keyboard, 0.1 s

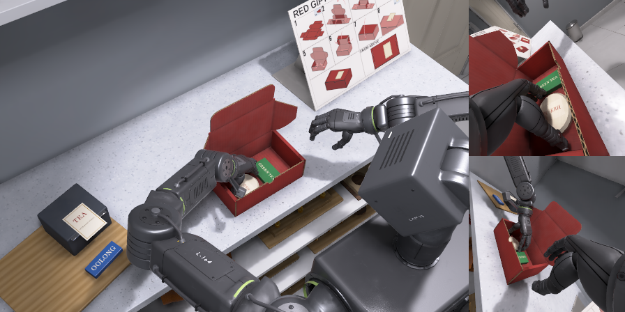R 226 1028 845, -36 93 9, -90 -37 24, 48, tips 12 9 105, 17 70 106, 4 70 105, -11 71 102, -23 72 92. L 30 1148 802, 2 100 2, -62 3 -78, 81, tips 13 9 104, 17 -89 104, 3 -88 105, -11 -89 102, -24 -87 86. Base. Camera 2021, 1 79 61, 100 -1 0

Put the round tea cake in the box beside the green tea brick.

L> d1 r11
